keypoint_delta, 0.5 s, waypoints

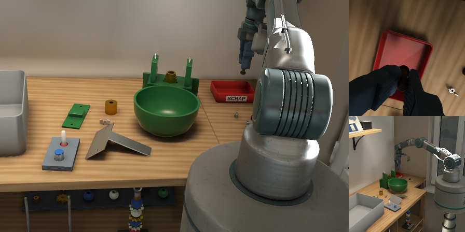R 317 604 1454, -1 100 0, 17 0 -99, 10. Base. Camera 741, 5 50 86, 100 -9 0

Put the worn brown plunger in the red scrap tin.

R461533492501501490498501510 B500500500
